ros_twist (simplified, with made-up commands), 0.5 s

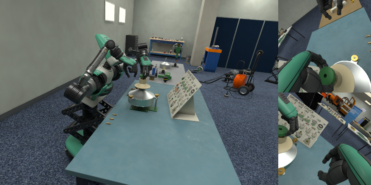R 421 -304 316, 13 12 -98, 97 19 15, 11, tips 15 28 124, 15 66 125, 6 43 74, -10 40 66, -21 39 60. L 458 -94 268, 1 1 -100, -51 86 0, 45, tips 14 -13 124, 23 -72 125, 6 -73 125, -10 -43 56, -22 -42 51. Base. Camera 651 -1261 598, -17 91 -37, 97 21 8

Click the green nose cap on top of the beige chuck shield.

right_twist: {linear: {x: 0.000, y: 0.000, z: 0.000}, angular: {x: 0.00, y: 0.00, z: 0.00}}
right_gripper: {position: 0.011}
right_thumb: {thumb_x: 0.000, thumb_y: 0.000, thumb_z: 0.000}
right_index: {index_x: 0.000, index_y: 0.000, index_z: 0.000}
right_middle: {middle_x: 0.000, middle_y: 0.000, middle_z: 0.000}
right_ring: {ring_x: 0.000, ring_y: 0.000, ring_z: 0.000}
right_little: {little_x: 0.000, little_y: 0.000, little_z: 0.000}
left_twist: {linear: {x: -0.001, y: 0.000, z: -0.016}, angular: {x: 0.00, y: 0.00, z: 0.00}}
left_gripper: {position: 0.030}
left_thumb: {thumb_x: 0.000, thumb_y: 0.000, thumb_z: 0.000}
left_index: {index_x: 0.000, index_y: 0.000, index_z: 0.000}
left_middle: {middle_x: 0.000, middle_y: 0.002, middle_z: -0.002}
left_ring: {ring_x: 0.000, ring_y: 0.000, ring_z: 0.000}
left_little: {little_x: 0.000, little_y: 0.000, little_z: 0.000}
cmd_vel: {linear: {x: 0.000, y: 0.000}, angular: {z: 0.000}}
